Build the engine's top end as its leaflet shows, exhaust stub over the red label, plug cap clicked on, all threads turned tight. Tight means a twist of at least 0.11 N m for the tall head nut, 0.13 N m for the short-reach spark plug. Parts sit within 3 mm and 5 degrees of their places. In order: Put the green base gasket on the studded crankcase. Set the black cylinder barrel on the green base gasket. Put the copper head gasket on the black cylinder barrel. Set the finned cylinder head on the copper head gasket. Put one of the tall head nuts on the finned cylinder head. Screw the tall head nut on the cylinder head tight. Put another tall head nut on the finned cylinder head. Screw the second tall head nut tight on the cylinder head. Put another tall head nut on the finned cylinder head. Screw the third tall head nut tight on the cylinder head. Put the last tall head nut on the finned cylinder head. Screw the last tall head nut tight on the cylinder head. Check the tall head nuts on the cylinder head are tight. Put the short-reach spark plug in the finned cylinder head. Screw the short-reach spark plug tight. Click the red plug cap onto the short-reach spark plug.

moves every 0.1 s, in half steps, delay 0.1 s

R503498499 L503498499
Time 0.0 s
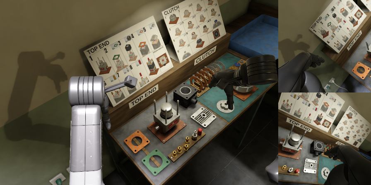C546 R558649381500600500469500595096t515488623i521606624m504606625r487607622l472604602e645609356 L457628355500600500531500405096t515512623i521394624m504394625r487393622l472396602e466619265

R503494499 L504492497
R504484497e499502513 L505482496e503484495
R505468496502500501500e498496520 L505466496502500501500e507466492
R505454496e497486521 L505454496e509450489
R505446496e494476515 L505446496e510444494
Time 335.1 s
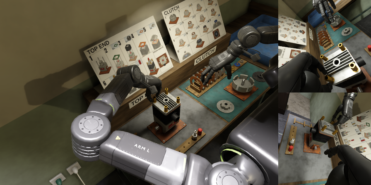C546 R569673428500600500401500485096t515488623i524606624m506606625r490540566l479539559e670622425 L497676410500600500429500430011t515472625i515434625m506457574r490459566l478461560e455612322

Lt500495500i500505500
Lt500495500i500505500
Lt500497500i501506500
Lt501493498i501507498
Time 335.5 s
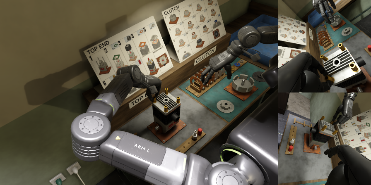C546 R569673428500600500401500485096t515488623i524606624m506606625r490540566l479539559e670622425 L497676410500600500429500430003t515466625i516440626m506457574r490459566l478461560e455612322

Lt503479492i504520491m500500498r500500497l501500498
Lt504467484i506531483m500500497
Lt505464481i507534480m500500497r500500497l501499497
L501498496500506500500t505464481i506535480m500500497r500500497
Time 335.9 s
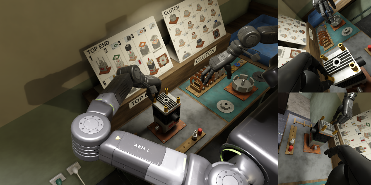C546 R569673428500600500401500485096t515488623i524606624m506606625r490540566l479539559e670622425 L497676410500600500429500429000t515464624i517443625m506457572r490459564l479461558e455612322

L501498496500514500500m500500497l501500498
L500498497500526500500m500500497r500500497l500500498e503516515
L500498497500538500500m500500497l500500498
L502498497500548500500m500500497r499500497l500500498
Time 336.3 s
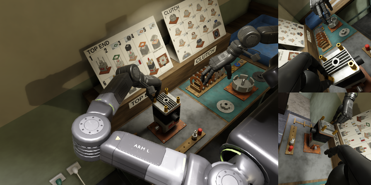C546 R569673428500600500401500485096t515488623i524606624m506606625r490540566l479539559e670622425 L497676410500600500424500435000t515464624i516442625m506456568r491459561l479460555e456614323

L501498496500552500500
L502498494500552500500m500500497r500499497l500499498e514518534
L502498494500552500500
L503498492500552500500
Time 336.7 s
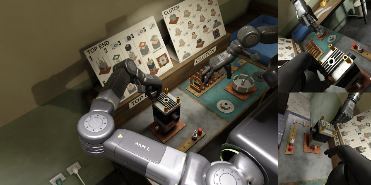C546 R569673428500600500401500485096t515488623i524606624m506606625r490540566l479539559e670622425 L497676410500600500407500463000t515463624i516442625m506456565r490459558l479460553e457619329

L502498491500552500500m500499498r499499499l500499499
L503498490498548499500
L501498488498542499500e521502532
L501498488499534502500
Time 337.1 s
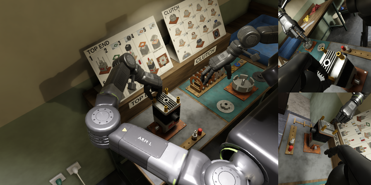C546 R569673428500600500401500485096t515488623i524606624m506606625r490540566l479539559e670622425 L497676410500600501400500494000t517464624i516442625m506455563r490458556l478458551e461622336

L501498488499526502500
L501498488499518502500
L500498487t501465482r500499499
hold
